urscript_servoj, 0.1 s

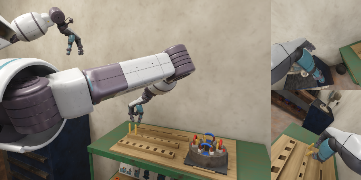R joints -58 135 52 82 143 -43 -65, 771 -246 145, 0 0 -100, 31 95 0, 12, tips 21 35 153, 23 81 155, 8 54 93. L joints 129 41 -80 88 -100 90 -134, 771 178 593, 0 0 -100, -100 0 0, 119, tips 21 14 152, 30 -130 154, 6 -130 154. Torso joints 528. Base. Camera -309 -596 582, 93 30 -20, 30 -95 -3
servoj([-1.0143, 2.3505, 0.9046, 1.4306, 2.4944, -0.7589, -1.1315]) # right
rq_move(229) # right
set_thumb([0.021, 0.035, 0.153]) # right
set_index([0.023, 0.081, 0.155]) # right
set_middle([0.008, 0.054, 0.093]) # right
servoj([2.2538, 0.7074, -1.4012, 1.5317, -1.7528, 1.5763, -2.3329]) # left
rq_move(0) # left
set_thumb([0.021, 0.014, 0.152]) # left
set_index([0.030, -0.130, 0.154]) # left
set_middle([0.006, -0.130, 0.154]) # left
set_torso([0.528])
set_base([0.000, 0.000, 0.0000])

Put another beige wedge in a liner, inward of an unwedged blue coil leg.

servoj([-1.0142, 2.3492, 0.9045, 1.4312, 2.4941, -0.7577, -1.1317]) # right
rq_move(230) # right
set_thumb([0.022, 0.034, 0.153]) # right
set_base([0.000, 0.000, 0.0002])
